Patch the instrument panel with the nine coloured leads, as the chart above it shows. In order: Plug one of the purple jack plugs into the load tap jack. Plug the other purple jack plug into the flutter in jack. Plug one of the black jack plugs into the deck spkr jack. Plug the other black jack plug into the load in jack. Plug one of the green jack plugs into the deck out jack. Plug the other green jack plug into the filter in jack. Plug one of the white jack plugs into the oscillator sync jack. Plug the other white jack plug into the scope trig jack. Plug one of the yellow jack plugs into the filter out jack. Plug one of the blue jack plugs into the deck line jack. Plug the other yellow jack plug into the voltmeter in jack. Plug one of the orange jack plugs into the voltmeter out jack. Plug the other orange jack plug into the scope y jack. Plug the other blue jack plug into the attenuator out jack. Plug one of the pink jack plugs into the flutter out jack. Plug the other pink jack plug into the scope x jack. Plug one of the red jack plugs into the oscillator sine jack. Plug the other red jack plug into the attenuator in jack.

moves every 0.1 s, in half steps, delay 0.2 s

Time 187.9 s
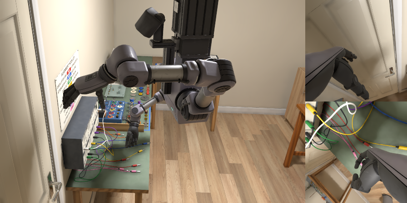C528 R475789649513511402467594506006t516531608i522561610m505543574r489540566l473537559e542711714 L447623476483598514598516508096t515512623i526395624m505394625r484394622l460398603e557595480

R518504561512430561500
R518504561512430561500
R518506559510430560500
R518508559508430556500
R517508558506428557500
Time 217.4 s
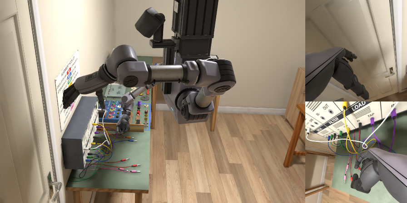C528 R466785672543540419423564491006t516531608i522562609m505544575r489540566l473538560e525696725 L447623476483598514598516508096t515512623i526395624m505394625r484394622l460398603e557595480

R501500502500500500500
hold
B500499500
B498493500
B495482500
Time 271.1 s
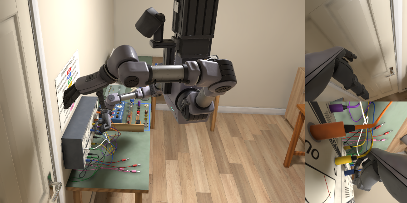C528 R419768651441507419544586475000t514540606i521554611m505544563r488543556l472540551e514718709 L448623476483598514598516508096t515512623i526395624m505394625r484394622l460398603e558595480

R505502503t503505498i500491493m500500503r500499502l500499502
R508502504t502497501i500501497m500499507r500499505l501498505
R509500510t502492501i501507498m500500508r500496507l500499506
R513500521t502492501i501508499m500501508r500498507l500500506
R520498529t501493501i501508501m500500508r500499506l500499504
R546498518t500497501i500503501m500500505l500499503
R580498505t499500500m500499501
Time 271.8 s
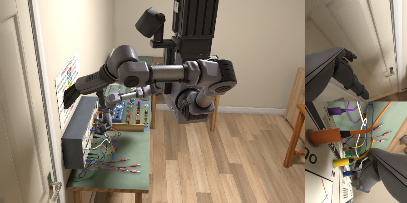C528 R421768654441507419544586475005t516532608i522560609m505544572r489539564l473539558e516713713 L448623476483598514598516508096t515512623i526395624m505394625r484394622l460398603e558595480

R611500499i500499500m500500499
R625502496501498502500t500501500
R632512490503492508500
R620522481506484517500
R589528475514468537500
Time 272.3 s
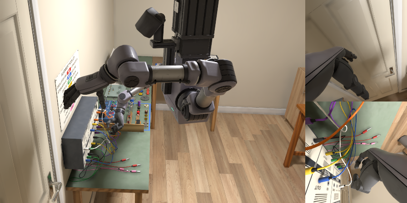C528 R446768655442507419543587476006t515531608i522562610m505544575r489540566l473538560e521688728 L448623476483598514598516508096t515512623i526395624m505394625r484394622l460398603e558595480

R551530477520452554500
R530532477523442564500
R522532478523440564500
R516530480521440565500
R515530480521442563500
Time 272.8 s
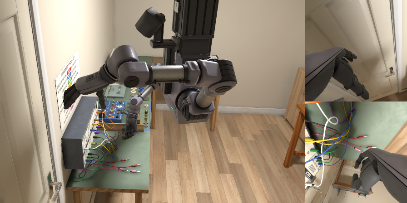C528 R465776649474502403506600500006t516531608i522562610m505544575r489540566l473538560e535699722 L448623476483598514598516508096t515512623i526395624m505394625r484394622l460398603e558595480

R512530479521440563500
R510530480519438563500
R506528481518438561500
R506528481518438561500
R508528479516436560500
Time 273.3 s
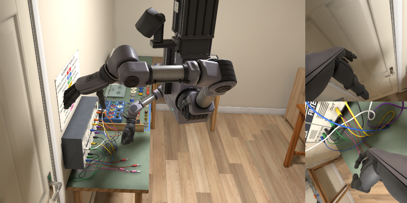C528 R470784644524519405448586504006t516531608i522562610m505544575r489540566l473538560e541714711 L448623476483598514598516508096t515512623i526395624m505394625r484394622l460398603e558595480

R506528479516434560500
R504526480515434558500
R506528479513434559500
R506530479513434557500
R506530479513430557500
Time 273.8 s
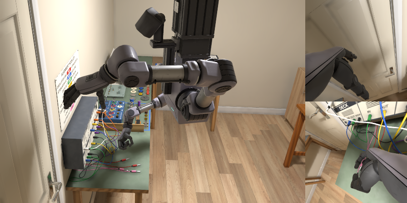C528 R473793639553553434417548472006t516531608i522562610m505544575r489540566l473538560e542727697 L448623476483598514598516508096t515512623i526395624m505394625r484394622l460398603e558595480

R504532480511430558500
R503534478510430556500
R506536479509430554500
R505538477509430552500
R506542479508434548500
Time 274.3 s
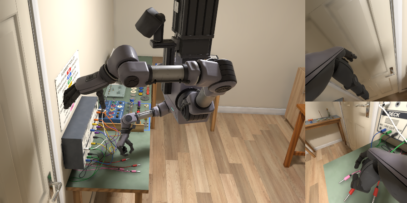C528 R474803635546585474435513425006t516531608i522562610m505544575r489540566l473538560e542737680 L448623476483598514598516508096t515512623i526395624m505394625r484394622l460398603e558595480

R504544480505444540500
R504550480505462528500
R503552482503480514500
R500534487
hold
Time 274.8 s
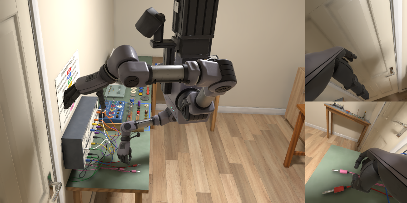C528 R475816631521598495474501403006t516531608i522562610m505544575r489540566l473538560e542742665 L448623476483598514598516508096t515512623i526395624m505394625r484394622l460398603e558595480

hold
R500500500
hold
hold
hold
hold
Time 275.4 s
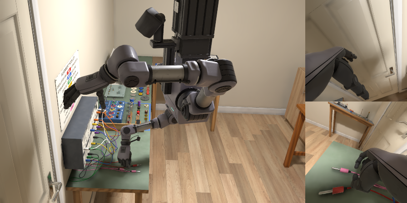C528 R474819630520598495476500403006t516531608i522562610m505544575r489540566l473538560e542742664 L448623476483598514598516508096t515512623i526395624m505394625r484394622l460398603e558595480

R506514494
R510528486501500502500
R513538481
R510538484
R506534492
R504528499
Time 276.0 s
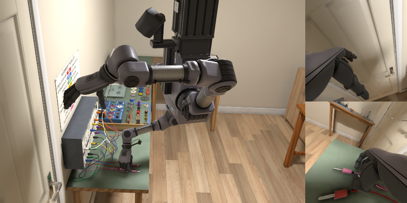C528 R477826626519598496476500403006t516531608i522562610m505544575r489540566l473538560e542743659 L448623476483598514598516508096t515512623i526395624m505394625r484394622l460398603e558595480

hold
R500504500
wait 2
Rt500502501i500497500
R500502500500502500500t499503500i499495500
R500502500500504500500
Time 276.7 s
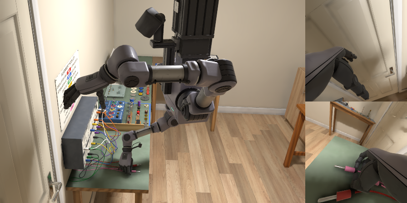C528 R477829626519598496476501403006t516532608i522561609m505544575r489540566l473538560e540743658 L448623476483598514598516508096t515512623i526395624m505394625r484394622l460398603e558595480

Rt499503500i499495500
R499502498500504500500i500495500
Rt500503501i500495500
R502502499500504500500t500500501i500500501
R502498499t501502499i500497498m500500499r500500499l500500499
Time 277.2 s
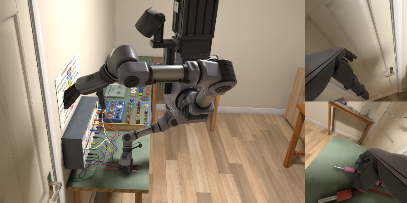C528 R477829626519598495473501404000t516535608i521554609m505544575r489540566l473538560e541743659 L448623476483598514598516508096t515512623i526395624m505394625r484394622l460398603e558595480

R503480489t501508497i499492495m500500497r500500497l500500497
R501456478t501510496i499490494
R498430469t501506498i500494497m500500497r500500497
R496414468499504498500t501504499i500495498m500500497r500500497l500500498
R491410490497518486500t501505498m500500497r500500497l500500498
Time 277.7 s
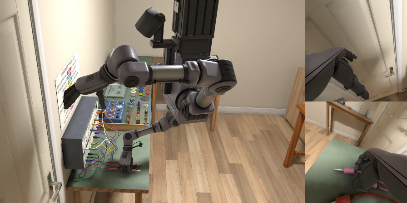C528 R477823623519598495472501404000t515537608i521552609m505544572r489540564l473538557e545742656 L448623476483598514598516508096t515512623i526395624m505394625r484394622l460398603e558595480

R488418521495536472500t501507497i499493496m500500497r500500497l500500498
R487438544494550462500t502508496i500492495m500500497r500500497l500500498
R492456547492558456500t502510496i499491495m500500497l500501498
R494468546489562453500t502511495i499490494m500500497r500501498l500501498
R495474548489562453500t503512494i499489493m500500497r500501498l500501498
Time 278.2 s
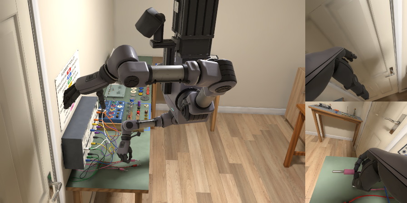C528 R475802625536592484446506416000t514537608i521552609m505544567r489540559l473538554e546739670 L448623476483598514598516508096t515512623i526395624m505394625r484394622l460398603e558595480

R495480550489560453500l500501498
R495482550488562451500t503511495i499490494m500501498r500501499
R495486548488560451500t503512495i499489493l500501499
R496490546487560449500t503510495i499490494r500502499
R496492546487560449500i499491494
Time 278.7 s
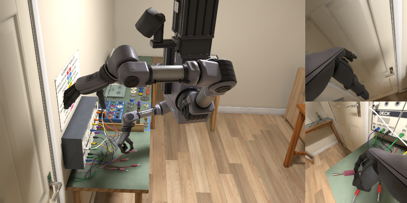C528 R474795637553569451417531454000t513537608i521551609m505544563r488541557l472540551e543728695 L448623476483598514598516508096t515512623i526395624m505394625r484394622l460398603e558595480

R498492545487558447500t503506498i499494497
R496494546485558448500t503505498
R495494544486556450500
R495496544485556448500
R495496544484556446500
